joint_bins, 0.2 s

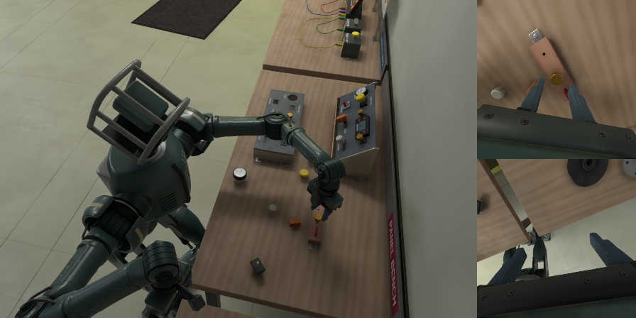R joints 152 70 -115 109 -59 115 -138, 328 -348 244, 1 0 -100, 0 -100 0, 110. L joints 94 25 -80 68 -90 102 101, 564 154 90, 0 0 -100, 84 -54 0, 43. Torso joints 295. Base. Camera 595 -598 1107, -27 62 -73, 92 40 0

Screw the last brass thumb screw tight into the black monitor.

128 128 128 128 128 128 128 255 123 129 126 130 125 123 128 99 128 128 128 128
